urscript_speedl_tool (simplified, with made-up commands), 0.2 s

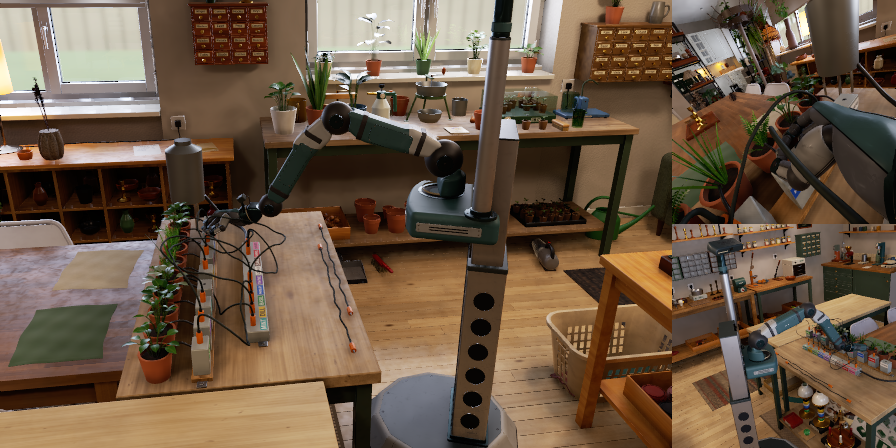R -420 796 1786, -70 49 -52, -58 3 81, 0, tips 18 36 105, 20 51 107, 7 45 64. Base. Camera 909, 0 39 92, 100 -1 0

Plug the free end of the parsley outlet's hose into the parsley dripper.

speedl(in_tool([0.029, 0.002, -0.012, 0.00, 0.00, 0.00]), a=5)
rq_move(255)
set_thumb([-0.002, -0.013, 0.007])
set_index([-0.004, 0.022, 0.007])
set_middle([0.000, -0.003, 0.006])
set_base([0.000, 0.000, 0.00])
